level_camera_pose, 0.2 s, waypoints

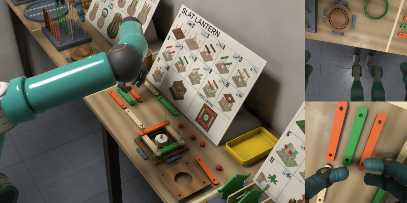R -69 898 1153, 0 100 -1, 61 0 80, 19, tips 0 -18 130, 12 17 131, -12 17 131. L -284 690 1327, 0 100 0, 63 0 -77, 126, tips 0 75 145, 12 -74 147, -12 -74 147. Base. Camera 953, 0 64 77, 100 0 0
R483725538500600499561500580019t500500500i500500500m500500500 L429673582500600500563500423126t500500500i500500500m500500500 B500500500

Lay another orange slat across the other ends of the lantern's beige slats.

R480728549500600500579500562019
